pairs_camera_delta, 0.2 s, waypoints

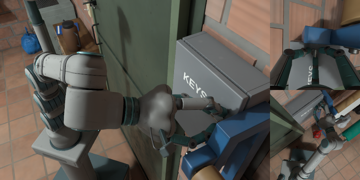R 176 59 521, 97 8 25, -26 44 86, 30, tips 0 -25 179, 21 12 179, -20 14 178. Camera 1938, -6 -71 -71

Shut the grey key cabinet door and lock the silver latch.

position x=-5 y=-1 z=-1 rotation rx=-0.3 ry=+0.3 rz=-0.2 grip=+5 thumb thumb_x=+0 thumb_y=-1 thumb_z=+1 index index_x=+1 index_y=+0 index_z=+1 middle middle_x=-6 middle_y=-1 middle_z=+1
